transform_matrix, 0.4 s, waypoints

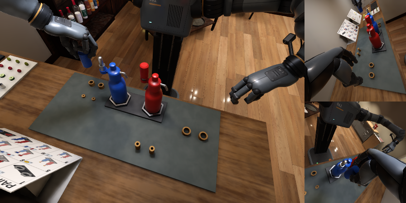R 566 -188 352, 3 1 -100, -56 83 -1, 24, tips 16 27 123, 25 68 124, 6 67 125, -14 43 56. L 540 368 307, 0 0 -100, -51 86 0, 48, tips 17 -15 124, 26 -79 124, 6 -79 125, -13 -40 66. Base. Camera 910 147 704, -54 -13 -83, -28 96 4
right matrix: -0.831 -0.556 0.030 0.566 -0.556 0.831 0.007 -0.188 -0.029 -0.011 -1.000 0.352; gripper: 0.024; thumb: 0.016 0.027 0.123; index: 0.025 0.068 0.124; middle: 0.006 0.067 0.125; ring: -0.014 0.043 0.056
left matrix: -0.859 -0.512 0.002 0.540 -0.512 0.859 0.000 0.368 -0.002 -0.001 -1.000 0.307; gripper: 0.048; thumb: 0.017 -0.015 0.124; index: 0.026 -0.079 0.124; middle: 0.006 -0.079 0.125; ring: -0.013 -0.040 0.066
base: 0.000 0.000 0.000

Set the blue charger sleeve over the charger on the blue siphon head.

right matrix: -0.710 -0.704 0.021 0.526 -0.704 0.710 0.012 -0.173 -0.023 -0.006 -1.000 0.371; gripper: 0.010; thumb: 0.018 0.040 0.120; index: 0.025 0.062 0.123; middle: 0.006 0.059 0.123; ring: -0.013 0.043 0.056
left matrix: -0.859 -0.512 0.003 0.540 -0.512 0.859 0.000 0.368 -0.002 -0.001 -1.000 0.308; gripper: 0.047; thumb: 0.017 -0.015 0.123; ring: -0.013 -0.040 0.067
